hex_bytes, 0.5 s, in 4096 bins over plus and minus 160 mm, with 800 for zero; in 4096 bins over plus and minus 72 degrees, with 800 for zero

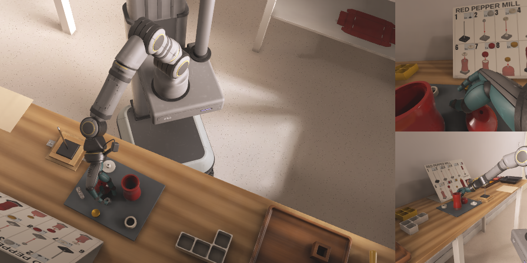R -170 1215 403, 59 66 -47, -62 -1 -78, 15, tips 13 20 105, 13 58 105, 5 37 63. Base. Camera 1265, 7 88 46, 100 -8 0

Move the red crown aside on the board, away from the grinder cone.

5247374C57AB8978474567FE6CA7EC7FF9347EB80D8017FF800800800
